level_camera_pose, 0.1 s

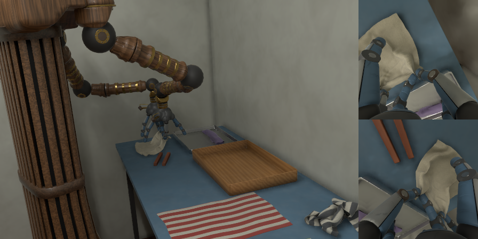R -136 643 2022, -3 99 10, -30 -11 95, 0, tips 0 -4 179, 115 0 177, 0 14 177, -121 0 176. L -172 642 2168, 6 100 2, -43 1 90, 0, tips 0 3 178, 116 0 177, 0 -15 178, -116 0 177. Base. Camera 725, -2 26 97, 100 8 0
R466661756497599510470489595000t500500500i500500500m500500500r500500500 L457660792506600502457501590000t500500500i500500500m500500500r500500500 B500500500

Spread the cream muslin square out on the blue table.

R462656755496599510469490595000t500514492m500485492 L453656791509600502456502590000t500489493m500516491
